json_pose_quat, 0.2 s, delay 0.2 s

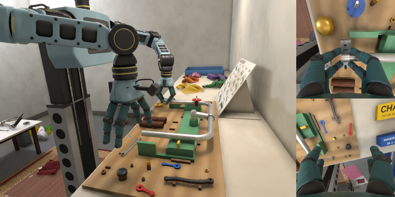R 397 -377 164, -1 0 -100, -26 -96 0, 112, tips 19 -66 131, 19 66 131, -19 66 131, -19 -66 131. L 364 196 75, -5 -2 -100, 100 -3 -5, 15, tips 19 16 130, 19 -16 129, -19 -13 129, -19 13 130. Base. Camera 585 -776 364, -31 91 -26, 95 30 -6
{"right": {"position": [0.397, -0.377, 0.164], "rotation": [0.001, -0.991, 0.133, 0.004], "gripper": 0.112, "thumb": [0.019, -0.066, 0.131], "index": [0.019, 0.066, 0.131], "middle": [-0.019, 0.066, 0.131], "ring": [-0.019, -0.066, 0.131]}, "left": {"position": [0.364, 0.196, 0.075], "rotation": [0.011, -0.717, -0.697, 0.025], "gripper": 0.015, "thumb": [0.019, 0.016, 0.130], "index": [0.019, -0.016, 0.129], "middle": [-0.019, -0.013, 0.129], "ring": [-0.019, 0.013, 0.130]}, "base": [0.000, 0.000, 0.000]}

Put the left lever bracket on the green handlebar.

{"right": {"position": [0.397, -0.376, 0.164]}, "left": {"position": [0.365, 0.196, 0.075], "rotation": [-0.006, -0.717, -0.697, 0.009], "gripper": 0.000, "thumb": [0.019, -0.008, 0.119], "index": [0.018, 0.021, 0.104], "middle": [-0.020, 0.020, 0.108], "ring": [-0.020, -0.017, 0.112]}}
